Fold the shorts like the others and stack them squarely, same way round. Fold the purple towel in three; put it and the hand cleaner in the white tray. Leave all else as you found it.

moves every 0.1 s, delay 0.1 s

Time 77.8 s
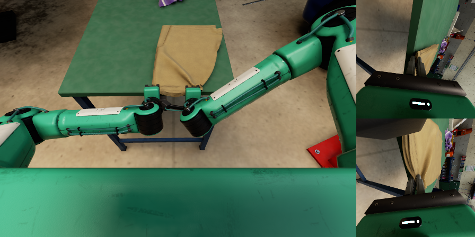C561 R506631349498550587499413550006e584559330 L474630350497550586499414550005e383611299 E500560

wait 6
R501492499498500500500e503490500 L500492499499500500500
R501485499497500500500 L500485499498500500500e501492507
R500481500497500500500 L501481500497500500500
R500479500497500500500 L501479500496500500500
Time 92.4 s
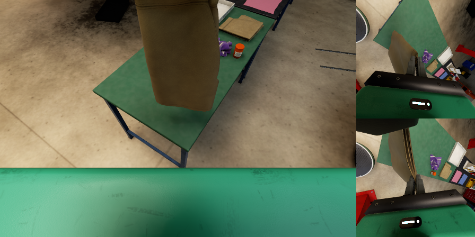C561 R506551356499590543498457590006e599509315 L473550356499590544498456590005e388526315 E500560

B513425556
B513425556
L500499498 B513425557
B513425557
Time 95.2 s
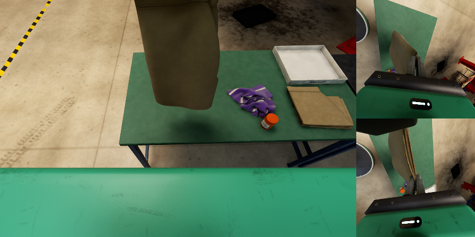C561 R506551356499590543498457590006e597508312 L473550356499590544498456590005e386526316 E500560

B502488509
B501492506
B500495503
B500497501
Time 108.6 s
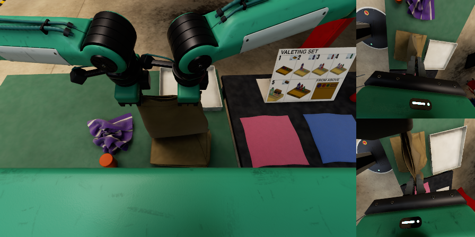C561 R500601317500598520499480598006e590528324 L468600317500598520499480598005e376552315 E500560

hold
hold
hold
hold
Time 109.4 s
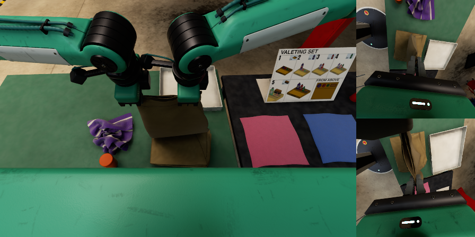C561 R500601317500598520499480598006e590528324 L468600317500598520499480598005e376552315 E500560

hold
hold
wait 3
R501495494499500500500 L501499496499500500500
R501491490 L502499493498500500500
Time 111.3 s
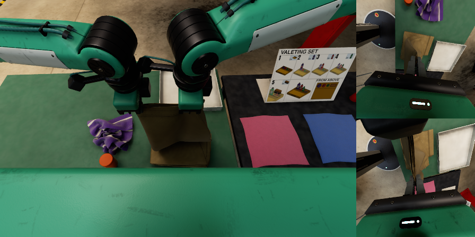C561 R501597307500599512499488599006e590527323 L468600309500599512499488599005e377553316 E500560

L501500498
hold
hold
hold
hold
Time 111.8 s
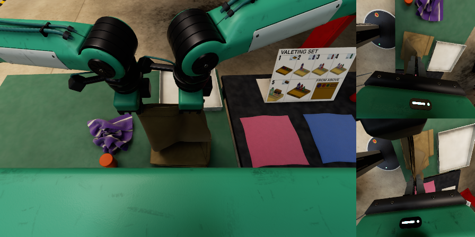C561 R501597307500599512499488599006e590527323 L468601309500599512499488599005e377553316 E500560

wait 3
R501493504501500500500 L501492504502501500500
R501488510503501500500 L501484510503501500500
R501485513504502500500 L501480512503501500500
R501485513504502500500 L501480511504502500500
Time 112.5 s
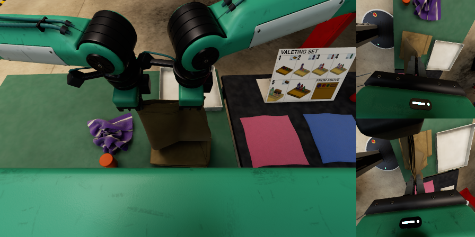C561 R501594310500599515500485599006e591525322 L468597312500599515500485599005e377550316 E500560

R501485513504502500500 L501481510504502500500
R501486513504502500500 L501481511504502500500
R501487514503502500500 L501484514504502500500
R501488515503502500500 L501486516504501500500
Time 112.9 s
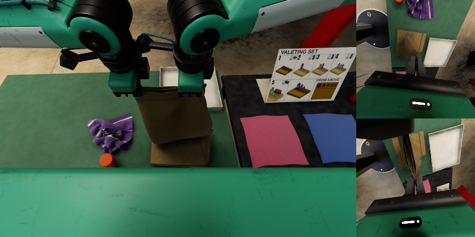C561 R501589317501598520503480598006e592522321 L469589318501598520503480598005e377546315 E500560

R502489515504501500500 L501487517503501500500
R502489515504501500500 L502488517503502500500
R502489514504502500500e502493496 L502488517504502500500
R501489515504502500500 L502487516504502500500
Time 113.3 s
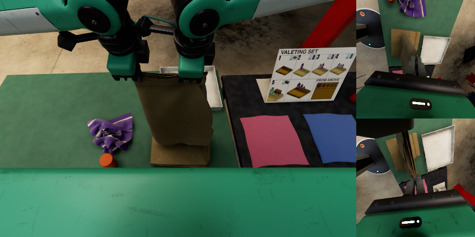C561 R502584324501597525505475597006e593520319 L469584326501597524505476597005e377544315 E500560

R501489515503502500500 L501487516504502500500
R501489515503502500500 L501488517504501500500e500493499
R501492518503501499500 L501492520503501500500
R502496520503501499500 L501496522503502500500
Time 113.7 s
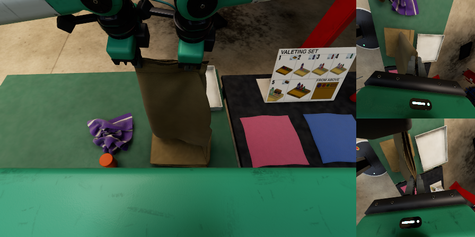C561 R502580331502596529508471595006e593518319 L469579334502596530507470595005e377542315 E500560

R501498521503502500500 L501498523503502499500
R501498522503502500500 L501498523503501499500
R501497521503501500500 L501497523503501500500
R501497519503501500500 L501498521
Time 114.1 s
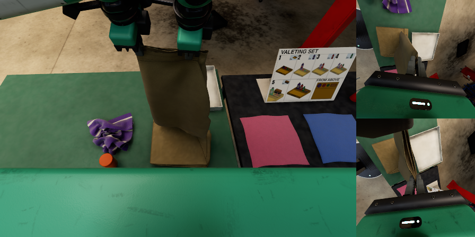C561 R502580341503595532510468594006e593519319 L470578344503594533509467594005e377543315 E500560

R501499512 L501500513502501500500
R500502504 L501502504
R500502500e499500501 L500502500
R500502500e499501501 L500502499
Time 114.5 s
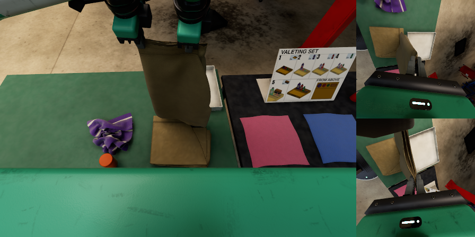C561 R502580346504594534510466593006e593520319 L470579349503594534510465593005e377544315 E500560

R500502500e499502501 L500503499
R501504500e499503501 L501504500
R501506497500500500500 L501506498499500500500
R501510494499500500500 L501510494
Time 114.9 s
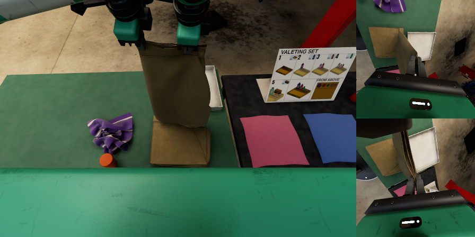C561 R502582346504594534510466593006e593520320 L470581350503594534510465593005e377545315 E500560

R501512493 L501512492499500500500
R500512492499500500500 L500512491499500500500
R500512488498500500500 L500511489498500500500
R500511485498500500500 L500511485498500500500
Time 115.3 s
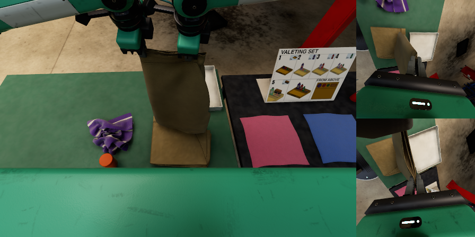C561 R502588344504595532510468594006e593523321 L470586347503595532510467594005e377548315 E500560

R501511483498500501500 L501511483498500500500
R501511482498500501500 L501511483498500500500
R501511483498500500500 L501511483498500501500e499503500
R500511483497500500500 L501511483497500501500
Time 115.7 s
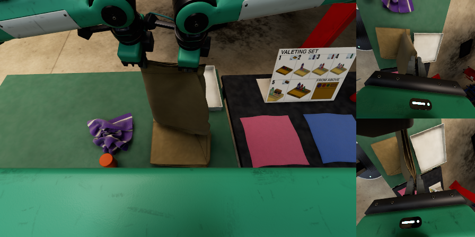C561 R503593337503596529510471595006e593526322 L470592341503596529510470595005e376550315 E500560

R500509481497500500500 L501509480497500500500
R501507478497500500500 L500507478497500500500
R501506477497500500500e499501501 L500506477496501500500
R500506477496500501500 L501506477496500501500
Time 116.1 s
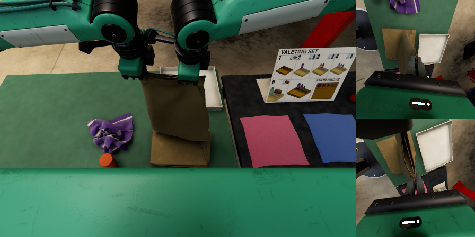C561 R503597329503597525510475596006e592527322 L470596332503597525510475596005e376552315 E500560

R500506478496500501500 L501506478497500501500
R501506478496500500500 L501506478497500500500
R501504478497500500500 L501504478497500500500
R500502479498500500500 L501502478497500500500
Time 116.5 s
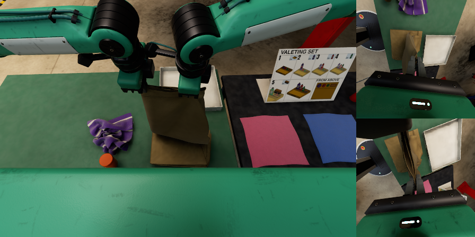C561 R503600320502598520510480597006e591529323 L470599323502598521510479597005e376554315 E500560

R500501478498500500500 L501501479497500500500
R500501480498500500500 L501501480
R501500487 L501500487
L501500494499500501500
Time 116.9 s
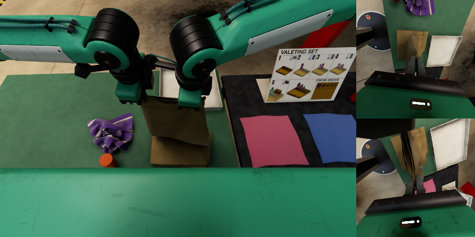C561 R503601312502598517510482598006e590529324 L470600315502598518510482598005e377554316 E500560

L501499499
hold
hold
R500499498 L500499498
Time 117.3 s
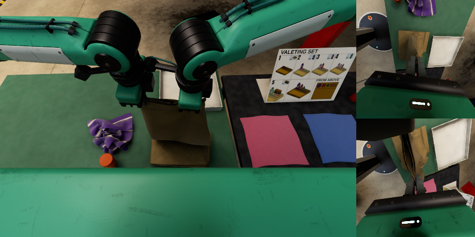C561 R503601311502599517510483598006e590529324 L470600315501599517510483598005e378554316 E500560

hold
L500499498
L500499498
hold
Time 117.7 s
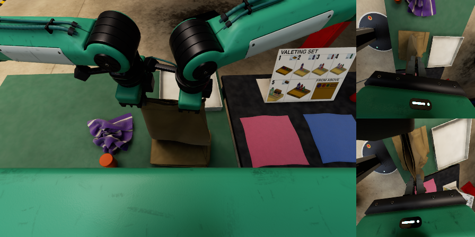C561 R503601311502598517510483598006e590529324 L470600315501599517510483598005e378554316 E500560

hold
hold
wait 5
R500500493499500500500 L500500493499500500500
R500502487497500501500 L500501487498500500500
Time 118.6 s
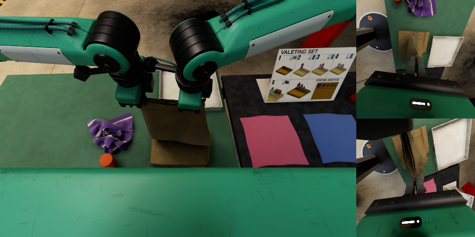C561 R503601310502599517510483598006e590529324 L470600314501599516510484598005e378554316 E500560

R500502485497500501500e499501500 L500502485497500500500
R500503486497500500500 L501503485497500500500
R500509488 L500509487497500500500
R500516489498499500500e498506503 L500516489e500508500
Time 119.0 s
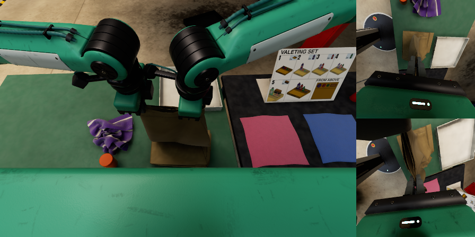C561 R503604305501599513510487599006e589531325 L470602308501599512510488599005e378556317 E500560

R500519491497499500500e497514504 L500519490498499500500
R500519492497499500500 L500519489497499500500
R500520491498499501500 L500519489497498500500
R500520491498499501500 L500520489498498500500
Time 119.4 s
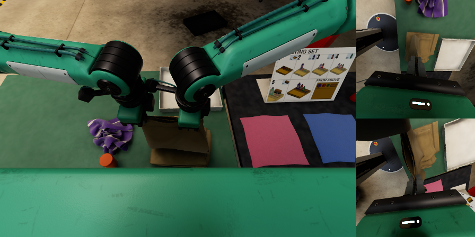C561 R503613302501600509509491599006e587537327 L470611304501600509508491599005e378561316 E500560

R499519490497499500500 L499520488498499501500
R499519489497498500500 L499520488497499501500
R499520489497498500500 L499520488496499500500
R500521489496499500500 L500520487496499500500
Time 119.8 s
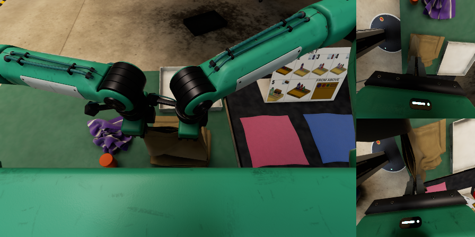C561 R502622298501600505506495600006e585544328 L469620300500600504507496600005e378567316 E500560

R499520489496499501500 L499520487496499500500
R500519489497499501500 L500518488497498500500
R500511493 L500511492498499500500
R500503497
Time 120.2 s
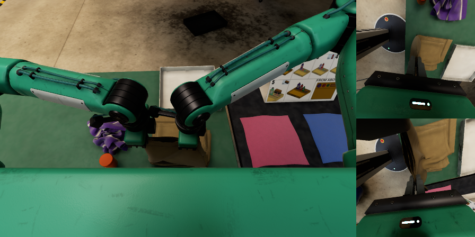C561 R502629294500600500505500600006e584550329 L469628296500600500505500600005e378573315 E500560

hold
hold
hold
hold
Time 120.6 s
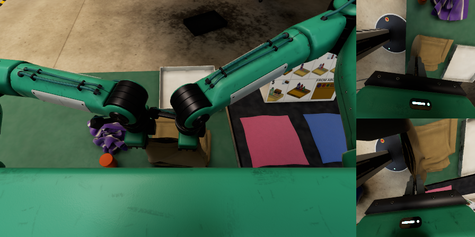C561 R502629294500600500505500600006e584551329 L469628296500600500505500600005e378573315 E500560

L501499499
hold
L501499499
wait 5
R500508500497499500500 L500508500498499500500
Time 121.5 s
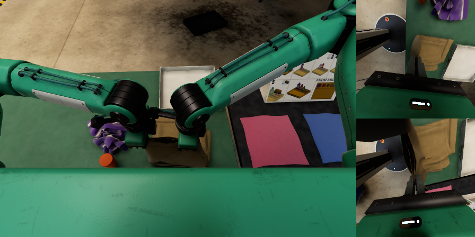C561 R502629294500600500505500600006e584550329 L469628296500600500505500600005e378573315 E500560

R500517502495499500500 L499517501496499500500
R500521504495499500500 L499521502495499500500
R500521505495498500500e505513499 L500521504494498500500
R500521510493498500500e505513498 L500521509493498500500
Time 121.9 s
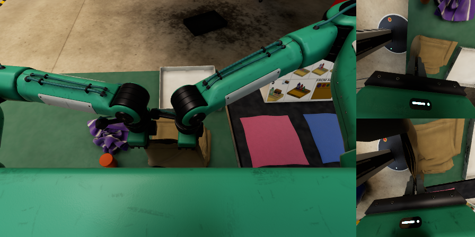C561 R501638296500600493503507600006e585557329 L468636297500600492503508600005e377578312 E500560

R500522516492499500500e507516497 L499522514492499500500
R500522519491500501500e508518496 L499522518492499500500
R500522520492499501500e506516497 L500522519491499500500
R500522520492499500500 L500522518491499500500
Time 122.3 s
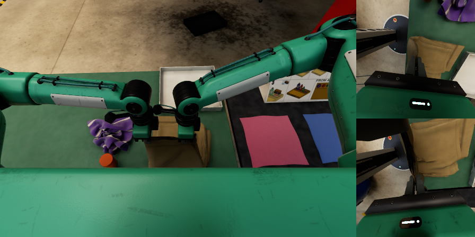C561 R501648304500598480501520598006e588564328 L468647305500598479502521598005e376582311 E500560

R500521519492499500500 L500521518492499500500
R500521519492500500500 L499521518493500500500
R501520519493500500500 L500520519493500500500
R501520519493500500500 L500519519493499500500
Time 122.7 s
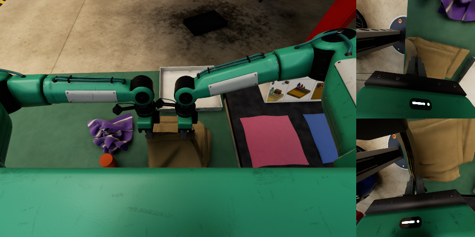C561 R501658313500595468501532595006e588571327 L468656313500595468501532595005e379586311 E500560

R500520519493500500500 L500520519493499500500
R500520519493499500500 L499520519493500500500
R500520519493499500500 L500520518493500500500
R500520519493500501500 L500520518493499500500
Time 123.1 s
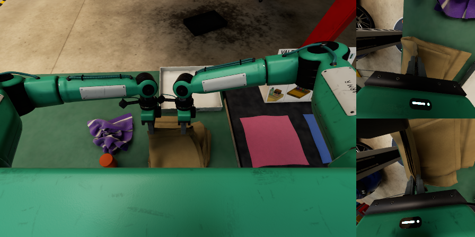C561 R500667321500590457500543590006e584579326 L468665322500590457500543590005e384591312 E500560

R500520519494500500500e485515500 L500520519493500500500e518508507
R500519520494500500500e483514500 L499519519494500500500
R500517520494499500500e480516500 L500518519494499500500
R501518520494500500500e480518498 L500518519494499500500
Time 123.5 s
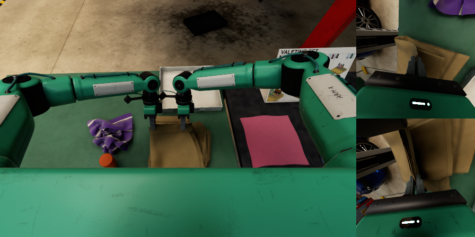C561 R500675330500586448499552586006e577585326 L467674330501585448500552585005e391594314 E500560

R501517520494500500500e475517499 L500519520494500500500
R501518520494499500500 L500519520494500500500
R501517519494499500500 L500518519494499500500
R500514517495500500500 L499515517496500501500
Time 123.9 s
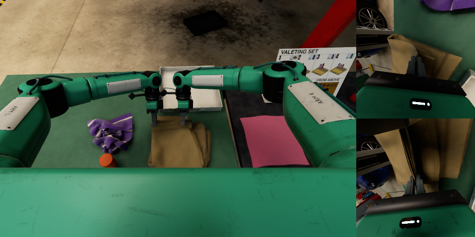C561 R500683339500580440499560580006e566593325 L467682339501580440499560580005e402600316 E500560

R500512516497500499500 L500511515497500501500
R501510514497500499500 L500510514497500500500
R501509512497500500500 L500509513497500500500
R500505508 L500505507
